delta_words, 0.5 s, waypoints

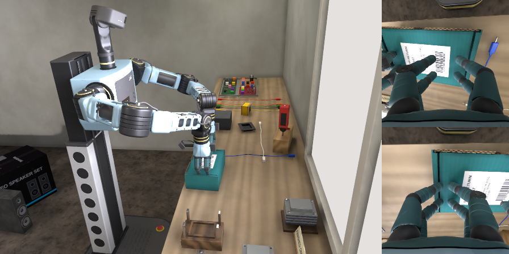R 9 692 1080, 2 100 3, 18 -3 98, 7, tips 19 -11 131, 19 12 131, -19 11 131, -19 -12 131. L 33 681 1222, -4 98 -20, 20 20 96, 33, tips 18 25 131, 19 -25 131, -19 -25 131, -19 25 131. Base. Camera 776, -3 42 91, 100 6 0

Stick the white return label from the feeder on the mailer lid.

R left 2 down 8 near 3 tipaway 1 tipleft 1 open 10t500490503i500499499m500512504r500493502 L right 1 down 1 away 2 tipaway 1 close 1t500500500i500500500m500500500r500500500 B500500500
